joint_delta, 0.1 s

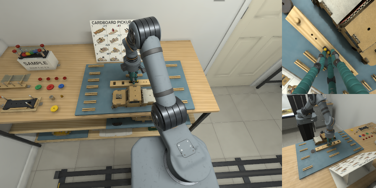R joints -19 1 45 96 -12 45 -83, 590 181 54, 0 0 -100, -100 0 0, 20. Torso joints 774. Base. Camera 10 165 775, 54 -3 -84, -6 -100 0

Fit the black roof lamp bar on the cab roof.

R502497481501494521493497 B500500500
